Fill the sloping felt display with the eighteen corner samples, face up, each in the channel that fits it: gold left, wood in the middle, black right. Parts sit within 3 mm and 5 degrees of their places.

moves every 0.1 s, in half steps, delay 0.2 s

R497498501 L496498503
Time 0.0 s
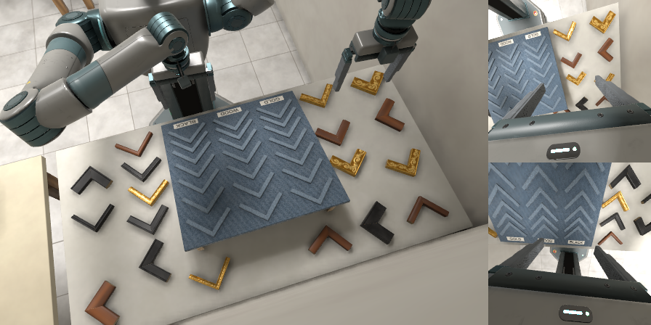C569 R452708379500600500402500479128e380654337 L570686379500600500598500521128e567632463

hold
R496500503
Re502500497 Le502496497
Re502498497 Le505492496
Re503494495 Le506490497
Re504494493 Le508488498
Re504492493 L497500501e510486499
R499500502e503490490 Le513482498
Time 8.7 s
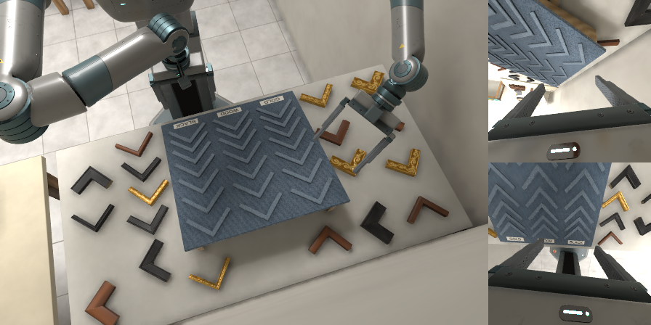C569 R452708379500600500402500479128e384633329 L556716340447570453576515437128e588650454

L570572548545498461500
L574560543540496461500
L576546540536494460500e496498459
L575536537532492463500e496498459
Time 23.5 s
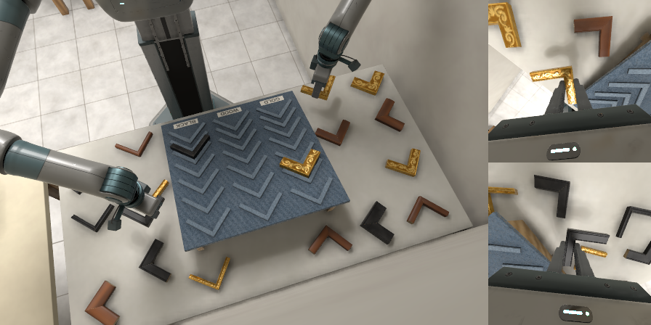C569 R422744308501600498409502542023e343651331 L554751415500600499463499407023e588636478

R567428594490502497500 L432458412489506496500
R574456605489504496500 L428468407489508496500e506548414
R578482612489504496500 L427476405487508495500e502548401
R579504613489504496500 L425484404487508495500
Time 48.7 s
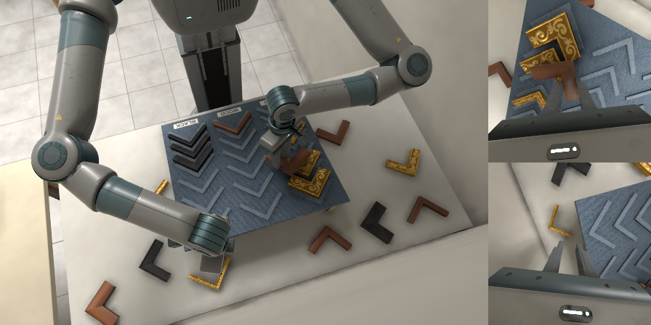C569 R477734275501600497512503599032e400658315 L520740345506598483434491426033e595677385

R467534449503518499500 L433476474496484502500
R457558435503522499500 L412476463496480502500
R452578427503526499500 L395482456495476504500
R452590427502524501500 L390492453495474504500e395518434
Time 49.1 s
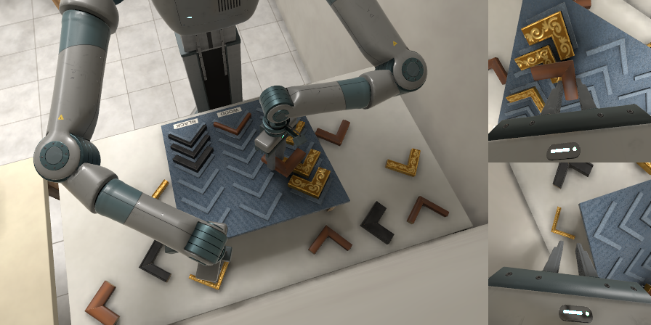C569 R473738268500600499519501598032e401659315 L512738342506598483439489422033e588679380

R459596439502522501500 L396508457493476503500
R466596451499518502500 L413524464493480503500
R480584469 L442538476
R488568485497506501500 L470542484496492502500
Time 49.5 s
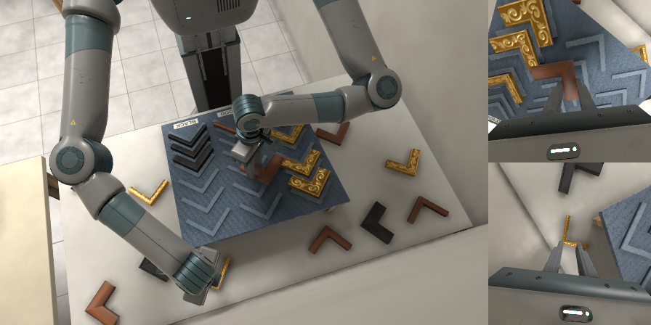C569 R466753257500600501531499595032e408666316 L496738334507598481450487415033e573682370

R498544496 L490532493
hold
hold
hold
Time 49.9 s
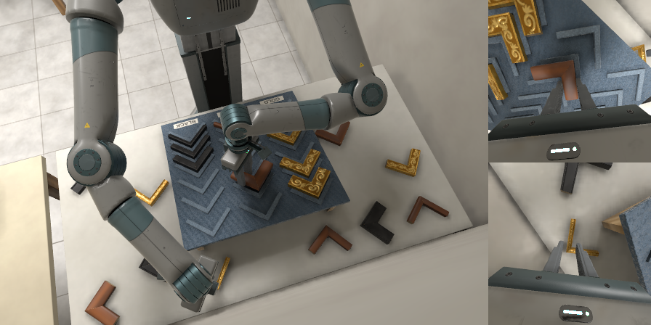C569 R465762255500600500534500594032e412670318 L492744332507598480453485413033e569686370

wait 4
R501496506
L502498504
R501496506
hold
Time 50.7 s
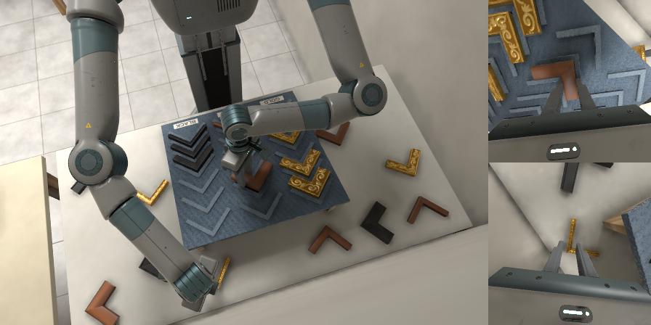C569 R465762255500600500534500594032e411670318 L492744332506598480453485413033e569686370

hold
L497502501502500501500
R501500503 L494506501
R501518503 L494510501502502501500
R499538504 L496512502
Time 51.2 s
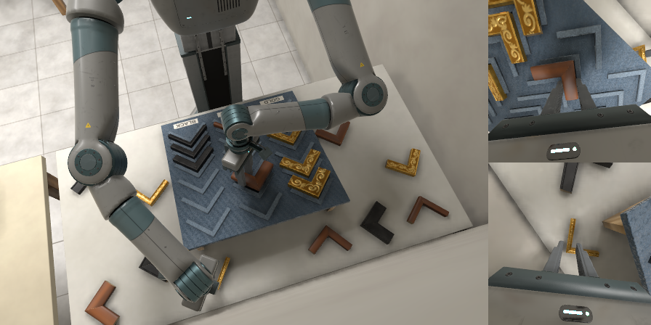C569 R465762255500600500534500594032e411670318 L492744332506598480453485413033e569686371

R499548504 L500514500
R499544504 L501516498
R499528504
L502506501
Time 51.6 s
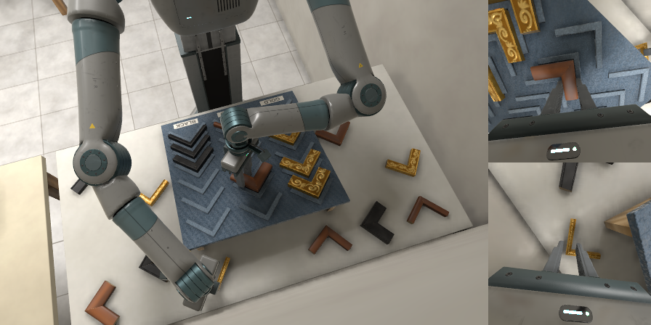C569 R465768255500600500534500594032e415673319 L492747332506598481452486413033e568687371

hold
R499498502500500500468 L501500503500500500510
L501500503500500500505
R501496503
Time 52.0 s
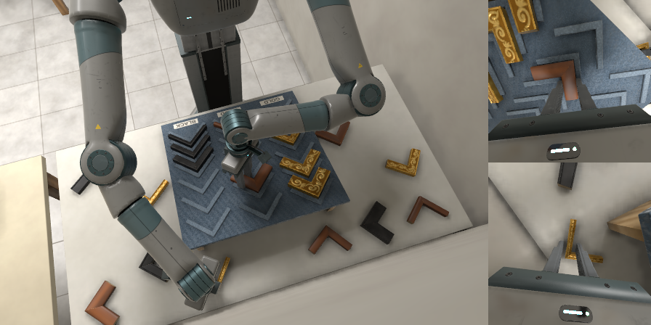C569 R465770256500600500533500594030e416674320 L492748332506598481452486413035e568687371

hold
R499492504 L501496503
R499468504 L499480504
R501436506 L503462507500498500500
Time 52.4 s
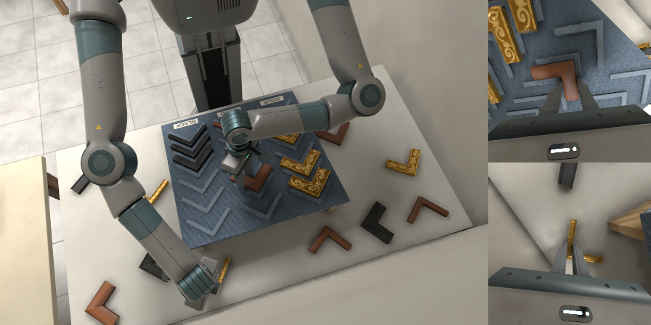C569 R465770255500600500533500594013e416674320 L492748332506598481452486413038e568687371

R502400511 L521442504499492502500
R507374519 L542432502501486503500
R511360531500500500500 L569436498501480506500e559464513
R516356544500500500500 L588446494503476507500
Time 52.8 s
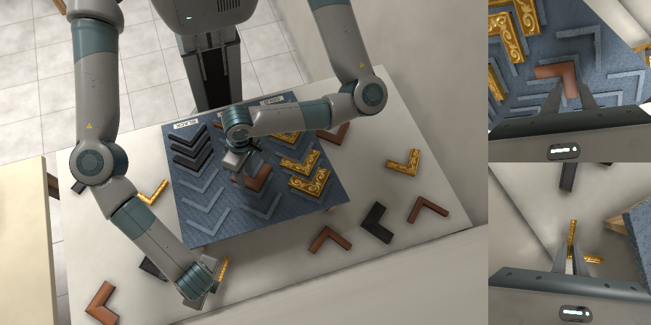C569 R465759256500600499534501594013e409669317 L494741332506598481455485412038e571685371

R522358558500502500500 L602458491503470507500
R525364570498502499500 L609468491503468507500
R529372582498502499500 L612476491503466507500
R533380592498502499500 L612482491503468507500
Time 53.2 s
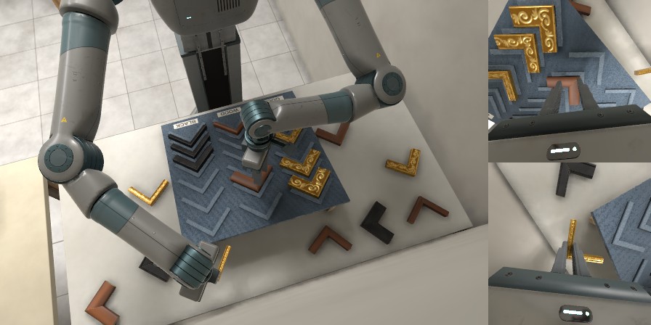C569 R468737263500600498534502594013e400659315 L508734330505598483469485406038e582680375

R538388602498502499500 L612488491504468505500
R540396609498504499500 L613492489504466505500
R542406617498504499500 L613494489504466505500
R543416623498504499500 L615496490501466506500
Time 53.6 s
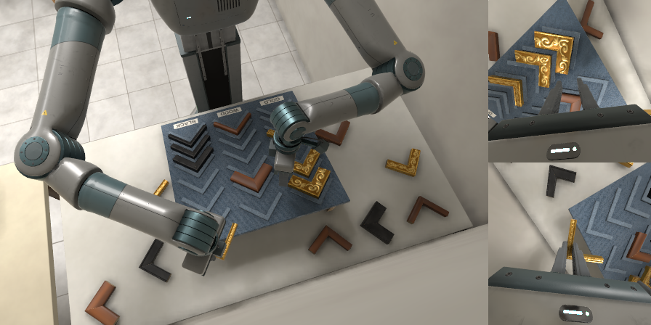C569 R474720278501600496535503594013e394651314 L526732329504599485486486402038e593678384

R547424628498504499500 L615498490501466506500e558480553
R549432632496504499500 L614500492502466504500
R550442634496504499500 L613502489502466504500
R550450637496504499500 L612502491504466505500
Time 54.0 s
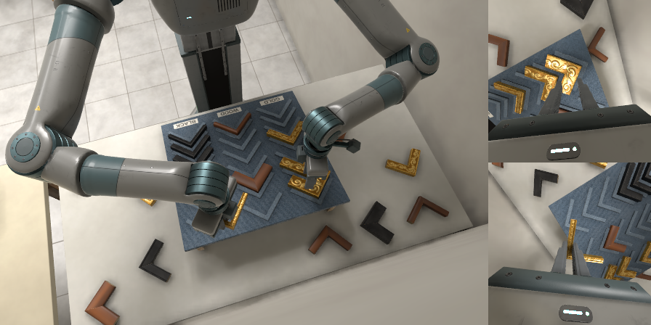C569 R481707296502600494537505593013e395647313 L543732327503599487505487401038e603676392

R551460640497504498500 L613504489504466505500
R551466643497504498500 L610506490504466505500
R553474644497504498500e583478495 L610508490502466504500
R552482645497504498500e592462496 L612510491502466504500
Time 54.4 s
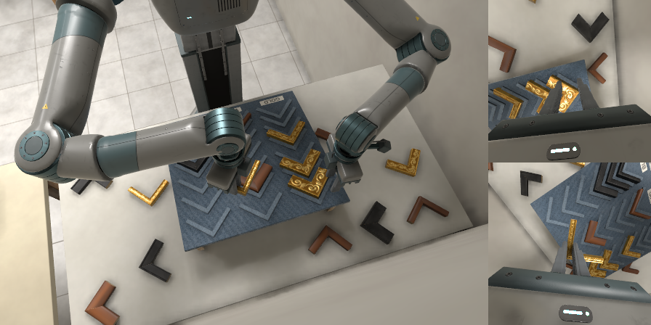C569 R488701317503600490539508592013e403645312 L561732325502600491523490403038e609673400

R552490645497504498500e601466500 L610512490502466504500
R550500644497504498500 L612514491503466502500
R550510644497504498500 L610516490503468502500
R550518641495504497500e623484517 L610516490503468502500
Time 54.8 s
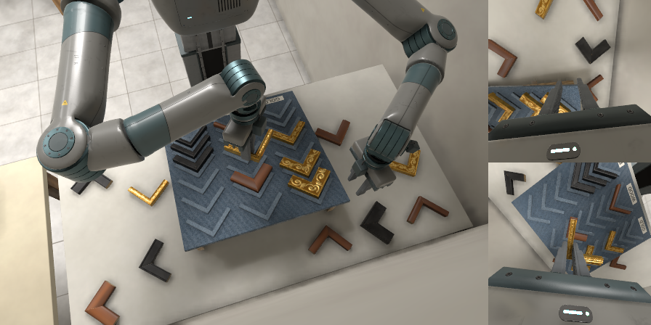C569 R497699339503599488542510590013e418640312 L578735323501600493540493409038e613672405

R548530640495504497500e630482525 L609518488503468502500
R548538638495504497500 L608518490502466501500
R546552636497504498500 L608522490502466501500
R543560630497504498500 L608522490502466501500
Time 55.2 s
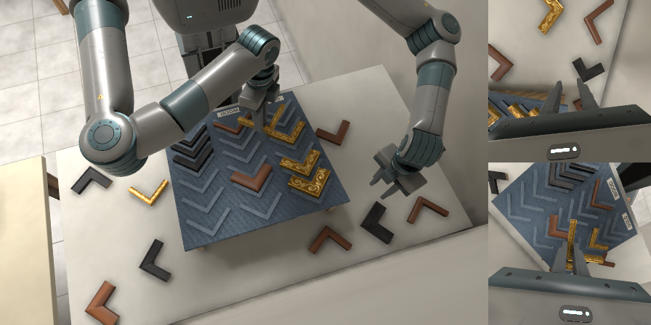C569 R505703360504599484544512589013e439638315 L596738321501600495556496417038e614671407

R541574622497504498500 L606526489503468499500
R539586615 L605532491504468501500
R535600603498502496500 L603536490503468499500
R530612592498502496500 L602540491503468499500
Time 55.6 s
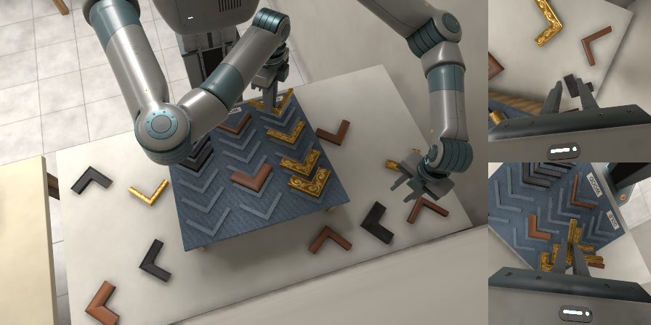C569 R512714379504598482546514588013e459646324 L613742319500600497569498428038e614671406

R525624577498502496500 L598548491503470499500
R520632564498502496500 L590556491503472499500
R512636547e514606548 L572564493503478499500
R506632531e498600539 L549568494501484498500
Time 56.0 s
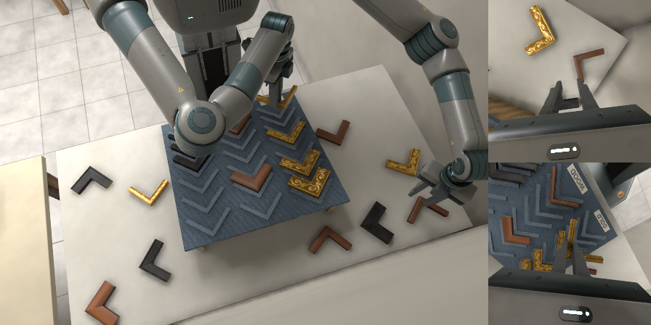C569 R517732392505598481547515587013e470660333 L628750317499600500580500440038e611672401

R503616514 L527564499
R499592504 L512554501
R500558500 L503534502499498497500
hold
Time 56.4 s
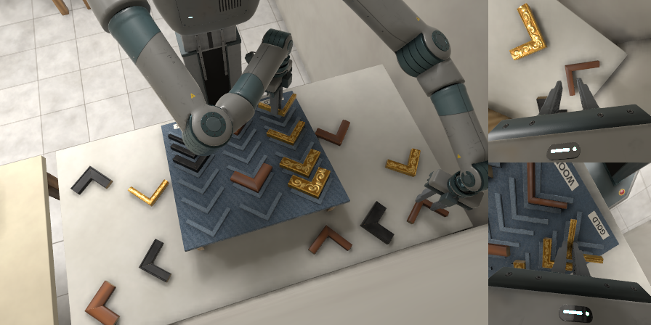C569 R518751395506598480548515587013e469674339 L635760317499600500584501446038e605674395

hold
R497502501
hold
hold
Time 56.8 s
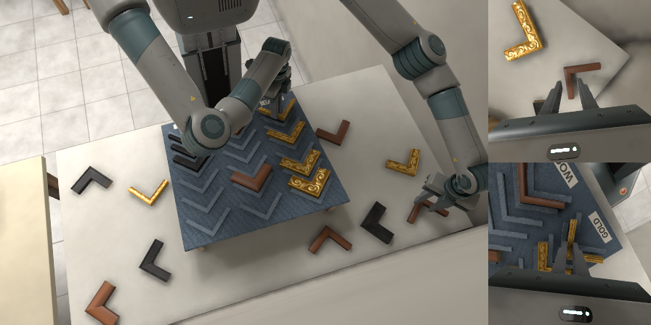C569 R519755395506598481547514587013e469676339 L636762317500600500585500447038e604675394

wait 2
R497498501 L493496503
R496498499 L492494502
hold
L493494503
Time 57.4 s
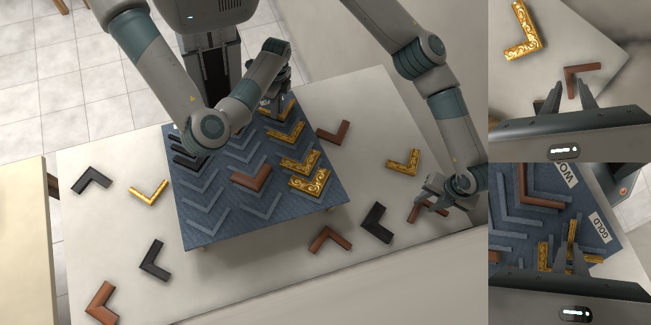C569 R518755395506598481547514587013e468676339 L635762316500600500585500447038e604675394

hold
hold
hold
R496506502 L496518502
R494514501497500501500 L495538504500502500500
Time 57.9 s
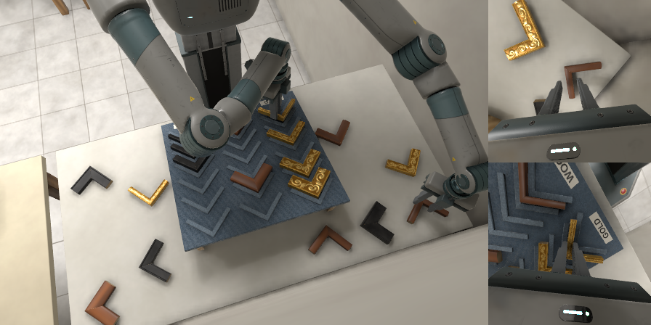C569 R518755395506598481547514587013e468676339 L635762316500600500585500447038e605675394

R494520498 L495550504
R497520498 L495546504
L496528502
L496514502
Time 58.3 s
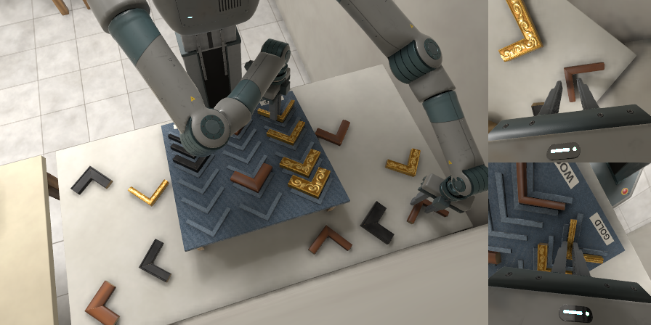C569 R518758395506598480547515587013e468677339 L635769317499600500584501446038e601677391

R497502501 L496502502
R497502501500500500510 L497498505499500497462
R497502501500500500505 L498496503
hold
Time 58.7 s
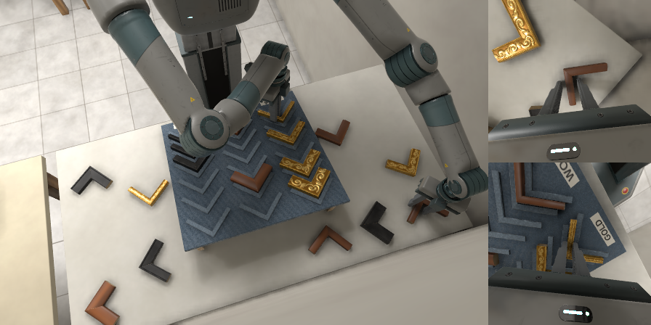C569 R518759395506598480547515587014e468678339 L635771316500600500584501446036e600678391

R497498501
R496494502 L496490502
R493478503 L493468503500502500500
R490458501500502500500 L492438504500504500500
R473442482501508498500 L476406511499512502500
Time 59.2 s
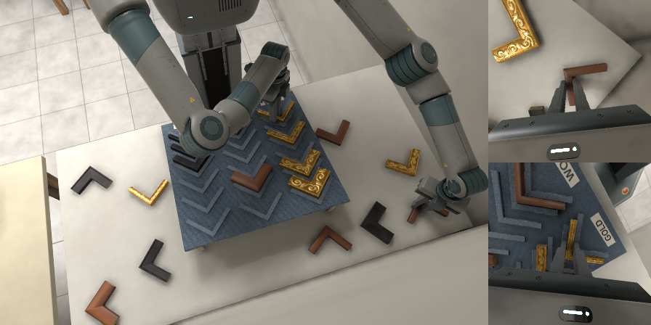C569 R518759395506598480547515587018e468677339 L635771316500600500584500446018e601678392

R456436458501514498500 L461386519497522501500
R438442434502520497500 L438386528497534501500
R425452421504524498539e404464431 L422398534497544501500
R420460415505526496500e388464430 L412416538498550499500
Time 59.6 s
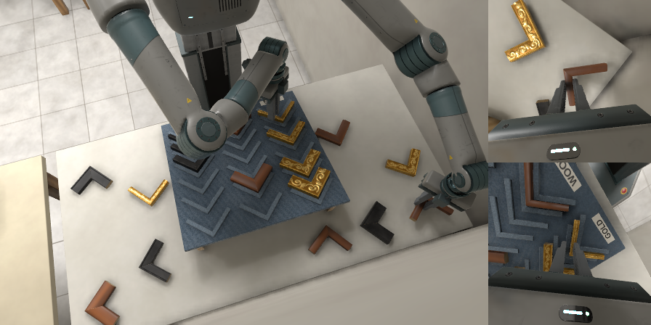C569 R514751391506598480551514585018e462673333 L632758318501600499580499440018e610673401

R416466413505526496500e380464434 L411434539500552500500
R416472413505526496500 L411448539500552500500
R416474410505526496500 L411456539498552499500
R416478410504528498500 L411462539498552499500
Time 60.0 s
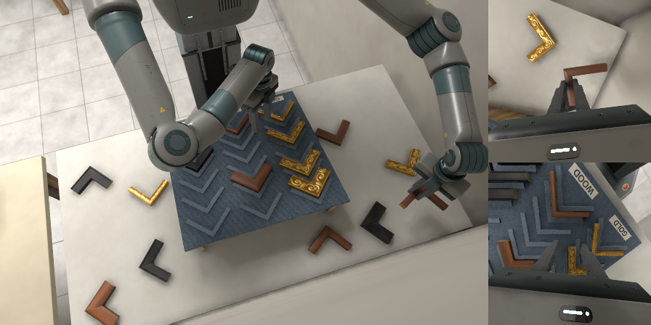C569 R502745378506598482562510577057e444668323 L619745323502600497562497422018e616670411

R416480410504528498500 L410468538498554499500
R413482411504528498500e359468470 L410472538498554499500
R414484409505528496500e356464478 L410476538498554499500
R414484409505528496500e356462485 L411480539498552499500
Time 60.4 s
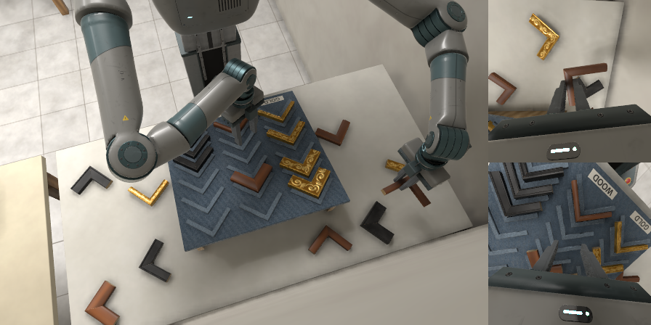C569 R490741364505599484573507568057e423664317 L606739328502600496538495408018e619669416

R414486409504528498500e360462493 L411482539499552497500
R414486409504528498500e362464502 L412484538499552497500
R414488409504528498500e364466510 L412484538498552496500
R414490409504528498500e369468516 L412486538498552496500
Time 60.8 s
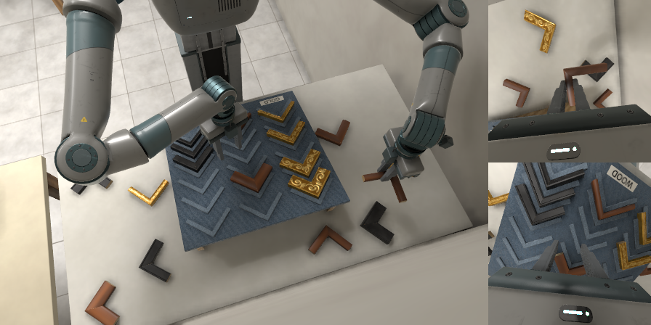C569 R477739350504599486583504556057e401658315 L593736334502600494511494401018e620669418

R413492411504528498500e375470522 L412488538498552496500
R414492409504528498500e381472527 L412490538498552496500
R414492409504528498500e391474530 L412492538499552494500
R415492407504528498500e397472532 L412494538499552494500
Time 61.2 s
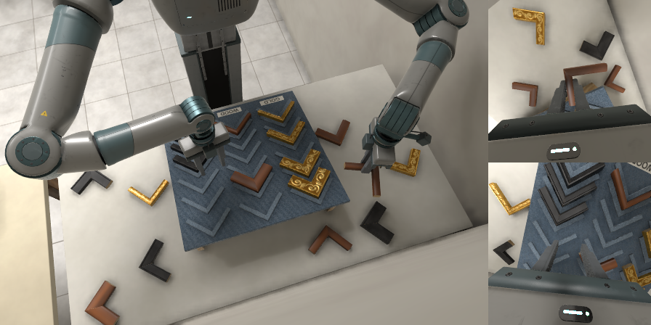C569 R464738336504599488590502543057e381653318 L579735340503600492483493402018e620669419

R414494409504528498500e407476534 L412496538499552494500
R414496409504528498500e413480536 L412498538499552494500
R416498410504528498500e425480534 L411498539499552494500
R414498409503528499500 L412498538499552494500
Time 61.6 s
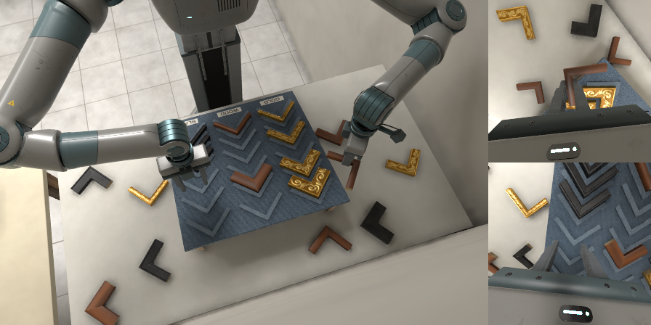C569 R451737321503599490596500529057e365649323 L566734345504599490456493411018e619670416

R416498410503528499500 L412500538499552494500
R416498410503528499500 L415502537499552494500
R416500410503528499500 L414504539500552493500e472514455
R416502410503528499500 L414504539500552493500
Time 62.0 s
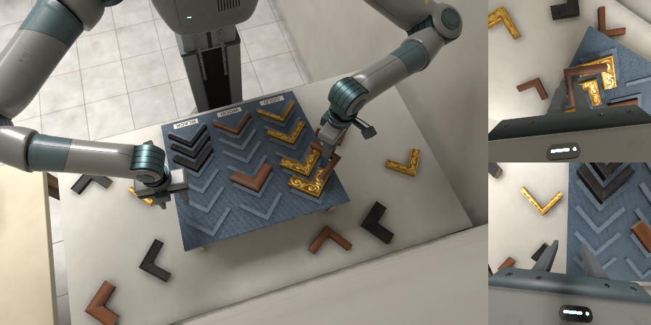C569 R438737307502600492599499515057e355647328 L553734351504599488433494426018e616673411

R414504409503528499500 L412504538500552493500
R416506410503528499500 L414506539500552493500
R416506410503528499500e487496508 L414506539500552493500
R416508410503528499500e496498502 L414508539500550493500
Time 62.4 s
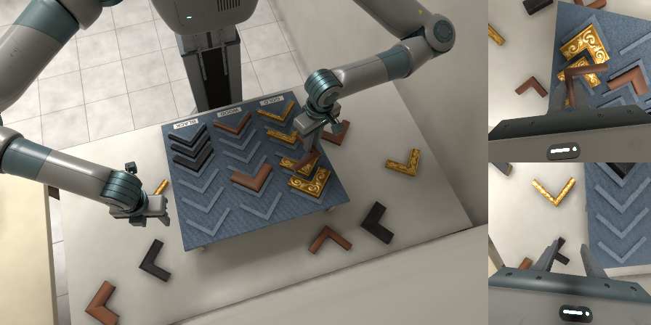C569 R425738293502600494600498500057e349646332 L539735356504599487415497448018e610675403

R416510410503528499500 L414508539500550493500
R417512411503528499500 L415510537500550493500
R417514411502528501500 L415512537498552492500
R417518411502528501500 L415514537498552492500e433514434
